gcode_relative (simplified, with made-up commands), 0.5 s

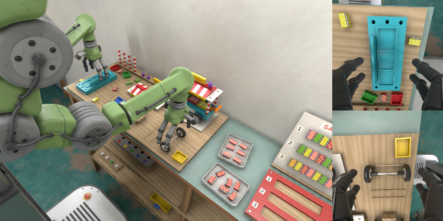R 433 -260 83, -1 1 -100, -100 -2 1, 123, tips 18 -70 147, 18 70 147, -18 70 147, -18 -70 146. L 472 301 81, 0 0 -100, -3 100 0, 98, tips 18 57 147, 18 -57 147, -18 -57 147, -18 57 147. Base. Camera -24 -585 732, 56 46 -69, 66 -75 4

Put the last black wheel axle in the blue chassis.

T1 G91 G1 X0.5 Y1.3 Z-18.6 A-0.2 B-0.1 C0.0 S123.7
T2 G91 G1 X-0.1 Y0.3 Z0.0 A0.0 B0.0 C0.0 S98.0
